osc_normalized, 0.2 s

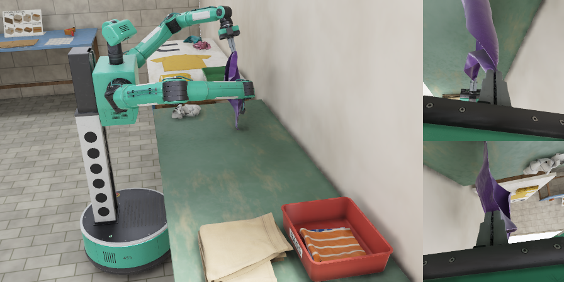R 662 -189 249, 4 88 -47, -100 4 -1, 2. L 677 80 418, 17 -43 -89, 98 5 17, 2. Base. Camera 287 -2092 968, 10 89 -45, 99 -13 -3

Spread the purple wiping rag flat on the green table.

[0.063, -0.150, 0.126, -0.168, -0.013, 0.045, 0.96, 0.031, -0.005, -0.074, -0.160, -0.030, -0.036, 1.00, 0.000, 0.000, 0.000]
